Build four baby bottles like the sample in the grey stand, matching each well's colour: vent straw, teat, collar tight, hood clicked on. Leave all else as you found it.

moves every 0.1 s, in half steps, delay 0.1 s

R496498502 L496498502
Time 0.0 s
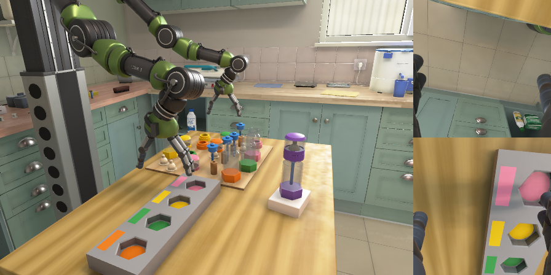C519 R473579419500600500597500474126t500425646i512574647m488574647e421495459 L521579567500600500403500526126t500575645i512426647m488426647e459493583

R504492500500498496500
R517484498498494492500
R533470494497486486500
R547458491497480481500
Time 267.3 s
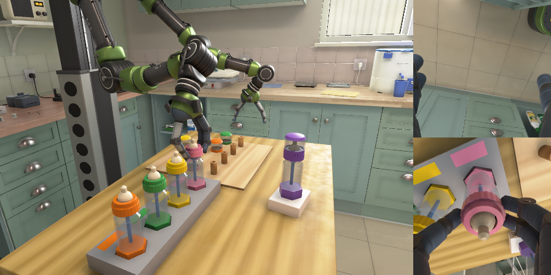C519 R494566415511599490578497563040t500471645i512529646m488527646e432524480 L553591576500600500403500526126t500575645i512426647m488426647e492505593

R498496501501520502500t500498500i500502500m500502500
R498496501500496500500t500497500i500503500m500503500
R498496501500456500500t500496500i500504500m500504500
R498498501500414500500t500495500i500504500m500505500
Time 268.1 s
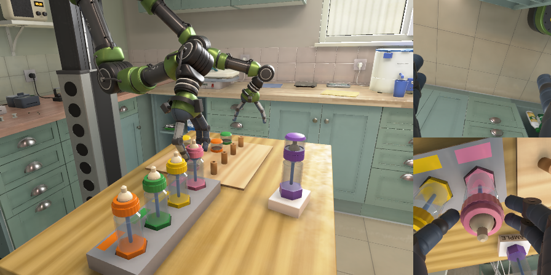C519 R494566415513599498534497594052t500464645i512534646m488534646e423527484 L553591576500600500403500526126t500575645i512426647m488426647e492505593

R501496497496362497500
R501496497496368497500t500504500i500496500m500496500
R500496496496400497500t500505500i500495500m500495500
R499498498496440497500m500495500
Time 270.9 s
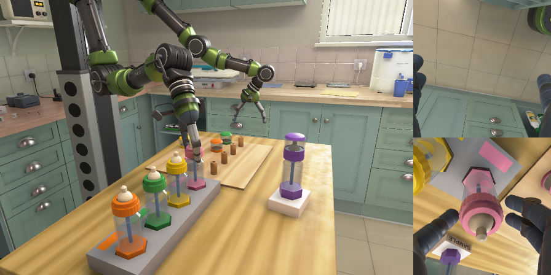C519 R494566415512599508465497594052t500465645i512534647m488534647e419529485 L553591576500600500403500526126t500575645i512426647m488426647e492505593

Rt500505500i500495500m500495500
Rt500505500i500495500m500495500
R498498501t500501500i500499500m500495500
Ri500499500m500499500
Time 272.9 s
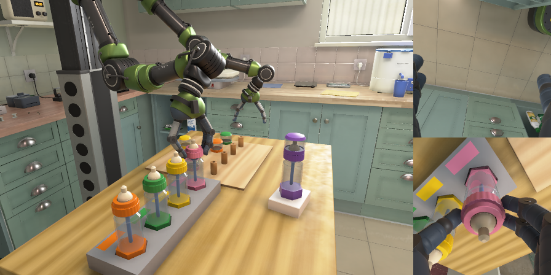C519 R494566415509599488586498551042t500470645i512530647m488528647e433523480 L553591576500600500403500526126t500575645i512426647m488426647e492505593

R498498501502454499500t500496500i500504500m500504500
R498498501502414499500t500494500i500505500m500506500
R497498499500384500500t500496500i500503500
R499496498498370501500m500503500
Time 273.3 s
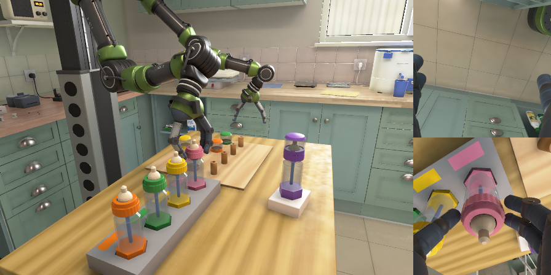C519 R494566415512599493567497574051t500465645i512534647m488533647e430524481 L553591576500600500403500526126t500575645i512426647m488426647e492505593

R499496498497364499500
R499496498499362498500
R499498498499362498500
R501498497498368496500t500504501i500496500m500496500
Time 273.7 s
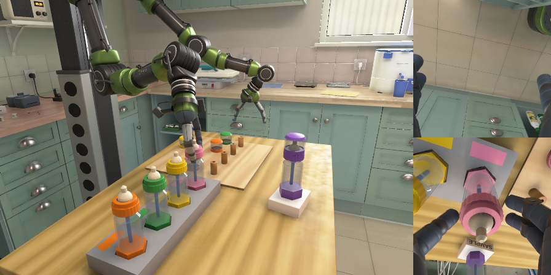C519 R494566415513599504494497600053t500464645i512535647m488535647e421528485 L553591576500600500403500526126t500575645i512426647m488426647e492505593

R500496496496400497500i500495500m500495500
R499496498496440497500t500505500i500495500m500495500
R498498501t500505500i500495500m500495500
R496500502499500498500t500505500i500495500m500495500
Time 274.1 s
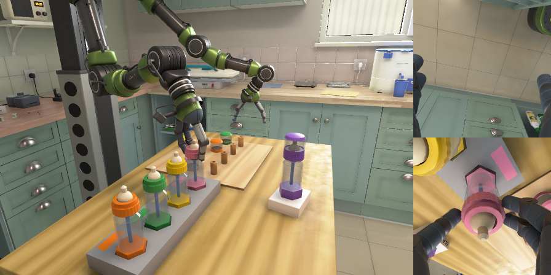C519 R494566415510599509443498582045t500468646i512530647m488530647e418528484 L553591576500600500403500526126t500575645i512426647m488426647e492505593

R496500502500544500500t500502500i500499500m500495500
R496500505500588500500m500499500
R496502505500620500500t500506498i500495499m500496499
R497502504500634500500t500512497i500491498m500493498
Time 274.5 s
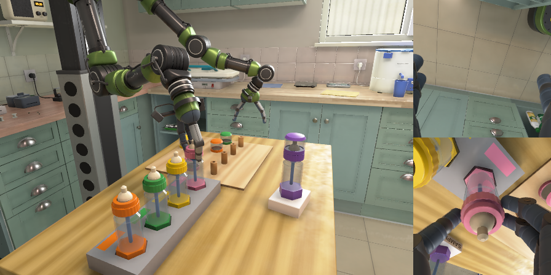C519 R494566415513599507469497595042t500470646i512530647m488528647e419529485 L553591576500600500403500526126t500575645i512426647m488426647e492505593

R498502501498640501500t500515496i500489497m500490497
R498502501498642501500
R497500504498642501500
R497500504498636501500t500510498i500492499m500493499
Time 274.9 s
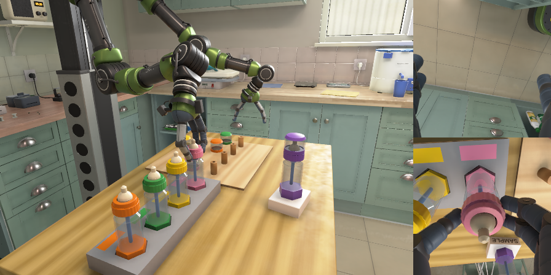C519 R494567415514599496548497588039t500471645i512528646m488527646e424527484 L553591576500600500403500526126t500575645i512426647m488426647e492505593

R497498504499600503500t500503500i500497500m500498500
R496496502501556502500t500499500i500501500m500501500
R498496501501520502500t500498500i500502500m500502500
R498496501500494500500t500497500i500503500m500503500
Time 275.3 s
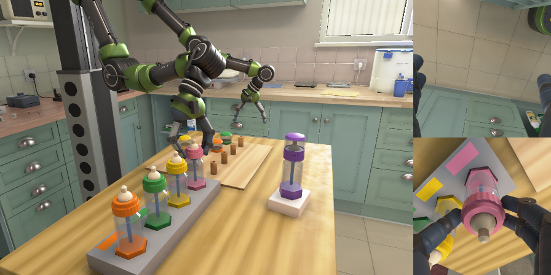C519 R494567415509599489586498551042t500470645i512530647m488528647e433523480 L553592576500600500403500526126t500575645i512426647m488426647e492505593

R498496501500454500500t500496500i500504500m500504500
R498498501500414500500t500495500i500505500m500505500
R497498499500384500500i500503500
R497498499500370500500m500503500
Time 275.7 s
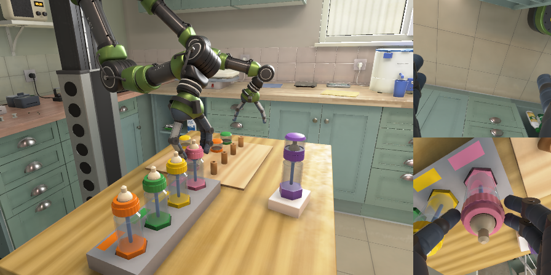C519 R494567415512599494560498580052t500465645i512534647m488533647e428526483 L553591576500600500403500526126t500575645i512426647m488426647e492505593

R499498498499364498500
R499498498499362498500
R499496498497362499500
R501496497496370497500t500504500i500496500m500496500
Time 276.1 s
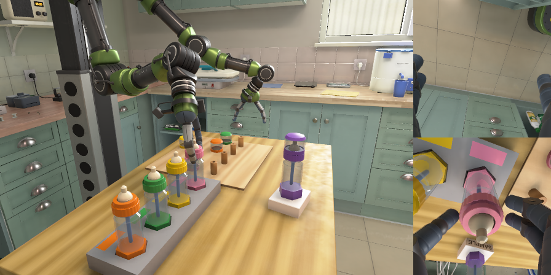C519 R494567415513599505494496600053t500464645i512534647m488535647e421528485 L553591576500600500403500526126t500575645i512426647m488426647e492505593

R500496496496402497500t500505500i500495500m500495500
R499498498498440496500i500495500m500495500
Rt500505500i500495500m500495500
R496498502499500498500t500505500i500495500m500495500
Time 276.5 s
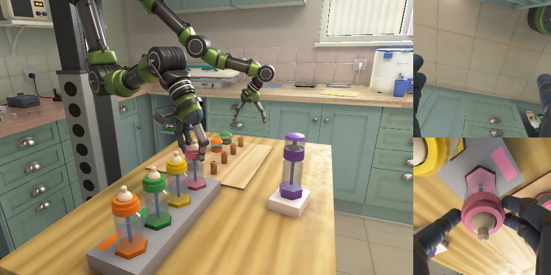C519 R494566415510599510443498582045t500468645i512530647m488530647e418528484 L553591576500600500403500526126t500575645i512426647m488426647e492505593

R496500502500544500500t500501500i500499500m500495500
R497500504500588500500m500499500
R496502505500620500500t500505499i500496499m500497499
R497502504498634501500t500511497i500492498m500493498
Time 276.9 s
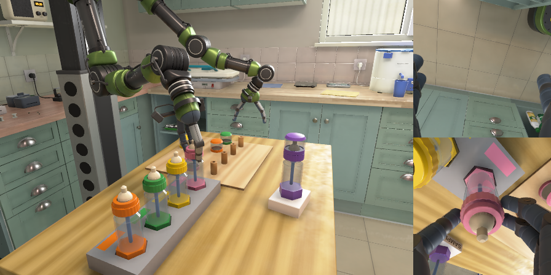C519 R494567415513599506479497598042t500469645i512529647m488527647e419529485 L553591576500600500403500526126t500575645i512426647m488426647e492505593

R496500502498640501500t500515496i500490497m500491497
R498500501498642501500i500490498m500491498
R498500501498642501500
R499500503498634501500t500510498i500492499m500493499
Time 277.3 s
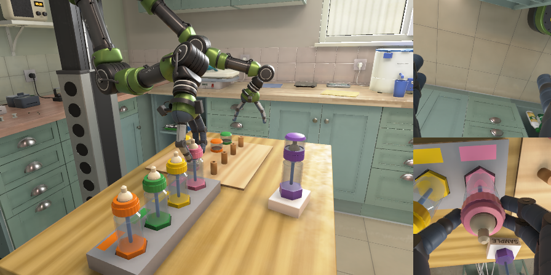C519 R494567415514599496548497588039t500471645i512528646m488527646e424527484 L553591576500600500403500526126t500575645i512426647m488426647e492505593

R497498504498598501500t500503500i500497500m500498500
R496496502498558501500t500499500i500501500m500501500
Rt500498500i500502500m500502500
Rt500497500i500503500m500503500
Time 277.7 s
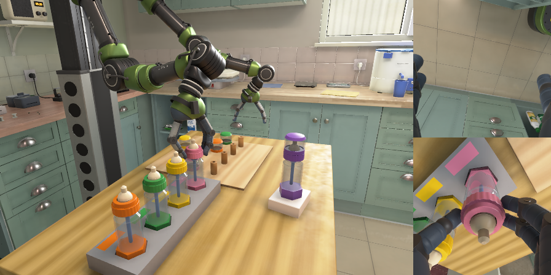C519 R494567415509599488586498551042t500470645i512530647m488528647e433523480 L553591576500600500403500526126t500575645i512426647m488426647e492505593

Rt500496500i500504500m500504500
Rt500495500i500504500m500505500
Rt500497500
Rt500498500m500503500
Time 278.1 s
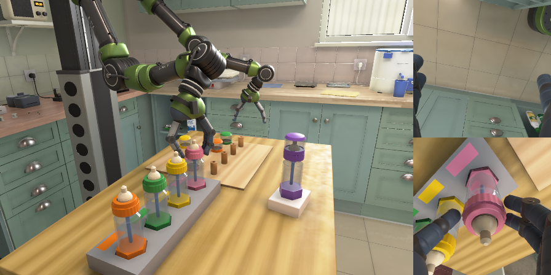C519 R493567415509599488587498549051t500465645i512534647m488533646e433523479 L553591576500600500403500526126t500575645i512426647m488426647e492505593

R500498500502476499500
R500498500502432499500
R497498499500392500500
R496496500498372501500
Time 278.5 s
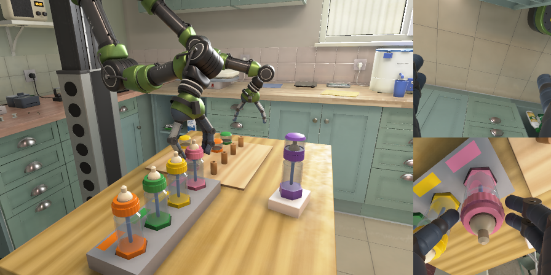C519 R494567415511599492574497567053t500464645i512534647m488535646e432524480 L553591576500600500403500526126t500575645i512426647m488426647e492505593

R497496499497364499500
R497496499497362499500
R499498498497362499500
R501498497499362498500
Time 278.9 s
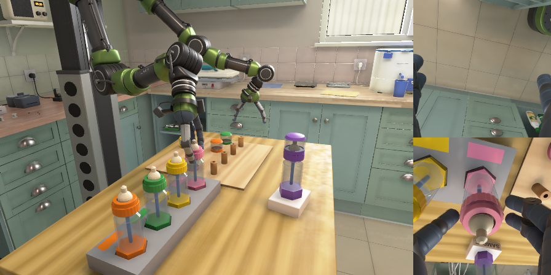C519 R494567415513599504494497600053t500464645i512534647m488535646e420528485 L553591576500600500403500526126t500575645i512426647m488426647e492505593

R501498497496384497500t500505500i500495500m500495500
R498496496496420497500
R497498499498458496500i500495500m500495500
R498498501499486498500t500504500i500495500m500495500
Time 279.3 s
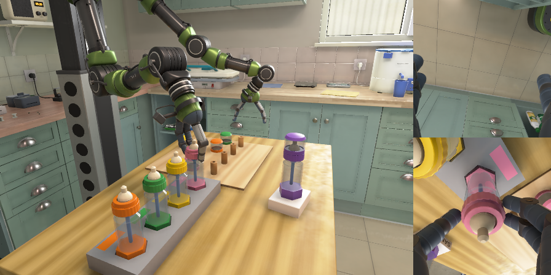C519 R494567415510599509445498583045t500468645i512531647m488531647e418529484 L553591576500600500403500526126t500575645i512426647m488426647e492505593

R496500502500522500500t500504500i500495500m500495500
R497500504501566502500t500499500i500500499m500495500
R496500505501606502500t500501500i500499500m500499500
R497502504500628500500t500506499i500495499m500496499
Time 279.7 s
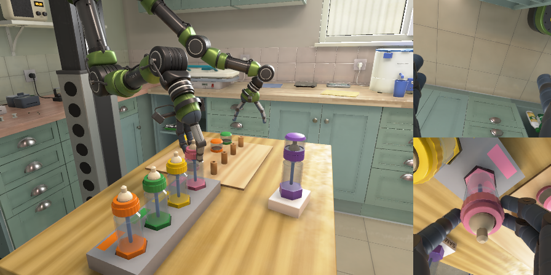C519 R494567415512599507469497595042t500469645i512529646m488527647e419529485 L553591576500600500403500526126t500575645i512426647m488426647e492505593

R496500502497638499500t500512497i500491498m500493498
R496500502497640499500t500514497i500490498m500491498
R498500501498642501500t500513497
R499500503498642501500t500513497i500490498m500491498
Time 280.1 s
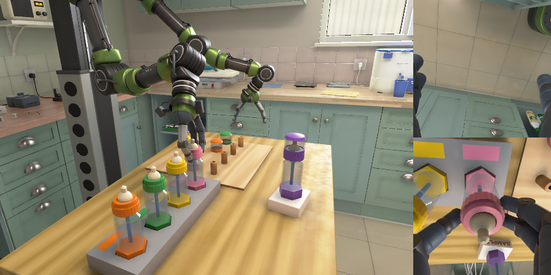C519 R494567415514599497538497592039t500471645i512528646m488527646e423528485 L553591576500600500403500526126t500575645i512426647m488426647e492505593

R499500503499620503500t500506499i500495499m500495499
R496498502499578503500t500499500i500499500m500499500
R496496502501538502500t500498500i500501500m500502500
R496496502500514500500t500497500i500503500m500503500
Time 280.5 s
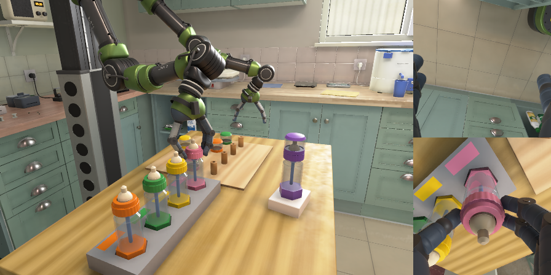C519 R494567415509599489585498552041t500469645i512529646m488527647e433523480 L553591576500600500403500526126t500575645i512426647m488426647e492505593

Rt500497500i500504500m500504500
Rt500495500i500505500m500506500
Rt500497500i500504500
hold
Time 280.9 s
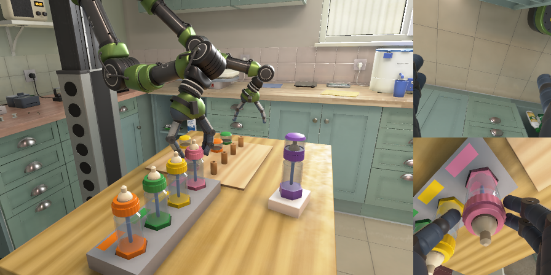C519 R493567415509599489587498549050t500465645i512533646m488532647e433523479 L553591576500600500403500526126t500575645i512426647m488426647e492505593

Rm500502500
hold
R498498501500476500500
R499498498500432500500
R497498499500394500500
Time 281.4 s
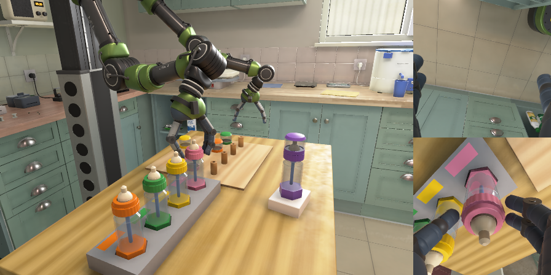C519 R494567415509599490583498555053t500465645i512534646m488535646e432524480 L553591576500600500403500526126t500575645i512426647m488426647e492505593

R497498499500372500500
R497496499499364498500
R497498499497362499500
R499498498497362499500
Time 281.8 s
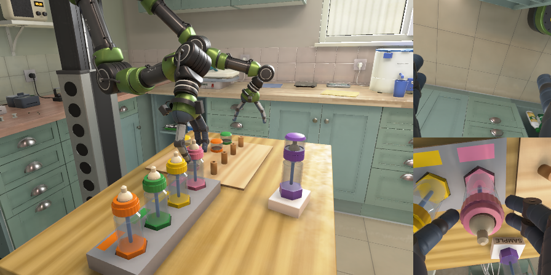C519 R494567415514599500524497597053t500465645i512534646m488535646e422528485 L553591576500600500403500526126t500575645i512426647m488426647e492505593

R501498497497362499500
R500496496498384496500t500505500i500495500m500495500
R498496496498420496500
R497496499498458496500i500495500m500495500
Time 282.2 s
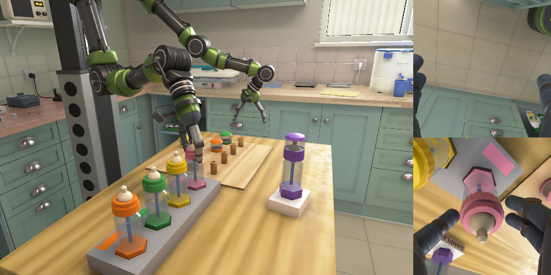C519 R494567415511599509458497591051t500465645i512534646m488534646e419528485 L553591576500600500403500526126t500575645i512426647m488426647e492505593

R498498501499484498500t500504500i500495500m500495500
R497500504500522500500t500504500i500495500m500495500
R497500504500566500500t500499500i500501500m500495500
R496500505500606500500t500505499i500496499m500496499
